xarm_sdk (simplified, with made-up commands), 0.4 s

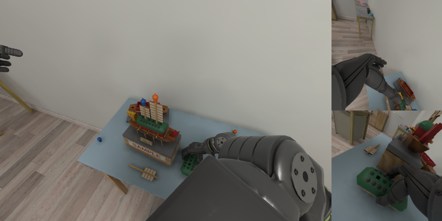R 227 -318 42, -8 19 -98, 92 39 0, 55, tips 13 7 105, 20 74 105, 6 74 105, -8 34 53, -18 33 48. L 520 4 541, 10 -81 -58, -88 -35 33, 81, tips 13 10 103, 18 -89 104, 3 -90 105, -11 -90 102, -24 -88 86. Base. Head -42 47. Camera 111 -54 668, 51 -45 -73, -67 -75 0
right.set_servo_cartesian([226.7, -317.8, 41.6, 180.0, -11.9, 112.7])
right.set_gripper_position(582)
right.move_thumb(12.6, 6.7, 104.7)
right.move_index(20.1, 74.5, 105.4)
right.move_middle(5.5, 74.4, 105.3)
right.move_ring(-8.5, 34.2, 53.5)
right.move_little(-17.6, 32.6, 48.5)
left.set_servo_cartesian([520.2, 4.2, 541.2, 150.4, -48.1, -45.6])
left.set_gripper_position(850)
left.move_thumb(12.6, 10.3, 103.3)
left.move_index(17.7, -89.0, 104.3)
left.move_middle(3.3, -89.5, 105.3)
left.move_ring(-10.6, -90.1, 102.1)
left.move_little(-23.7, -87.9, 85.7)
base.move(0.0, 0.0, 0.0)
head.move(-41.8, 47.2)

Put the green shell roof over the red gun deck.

right.set_servo_cartesian([227.1, -317.7, 63.5, 179.9, -11.9, 112.7])
right.set_gripper_position(421)
right.move_thumb(13.3, 18.1, 104.4)
right.move_index(19.5, 68.3, 105.4)
right.move_middle(5.5, 68.1, 104.6)
right.move_ring(-8.4, 34.2, 51.0)
right.move_little(-17.2, 32.6, 45.3)
base.move(0.1, 0.2, 0.0)
